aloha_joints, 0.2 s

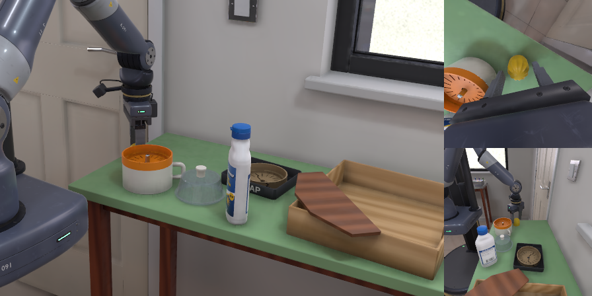R joints -96 48 84 0 48 46, 12 480 760, 0 0 -100, -76 64 0, 61. Torso joints 411. Base. Camera 867 -544 1277, -48 80 -36, 85 53 4
[-1.670, 0.839, 1.465, -0.002, 0.836, 0.801, 0.55, 0.411, 0.000, 0.000, 0.000]

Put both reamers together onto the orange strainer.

[-1.670, 0.880, 1.469, -0.002, 0.789, 0.801, 0.55, 0.411, 0.000, 0.000, 0.000]
